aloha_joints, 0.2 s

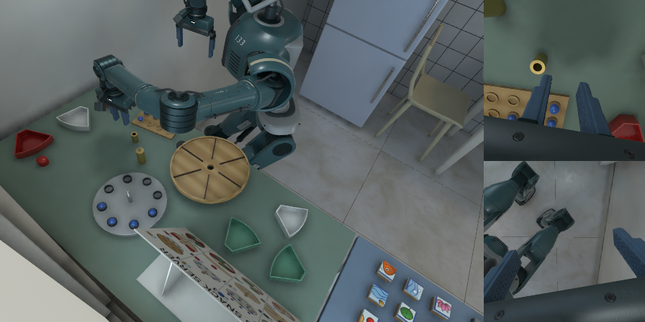R joints 136 24 -100 124 131 -76 28, 262 -38 241, 0 2 -100, 90 -44 -1, 110. L joints 103 38 -108 90 -79 80 -70, 507 187 97, 0 -1 -100, 87 -50 0, 31. Torso joints 324. Base. Camera 266 925 870, -16 -58 -79, -99 8 14
[1.806, 0.656, -1.891, 1.574, -1.379, 1.392, -1.222, 0.28, 2.374, 0.416, -1.742, 2.169, 2.285, -1.321, 0.490, 1.00, 0.324, 0.000, 0.000, 0.000]

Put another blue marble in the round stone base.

[1.801, 0.575, -1.871, 1.671, -1.386, 1.372, -1.044, 0.28, 2.374, 0.416, -1.742, 2.169, 2.285, -1.320, 0.490, 1.00, 0.324, 0.000, 0.000, 0.000]
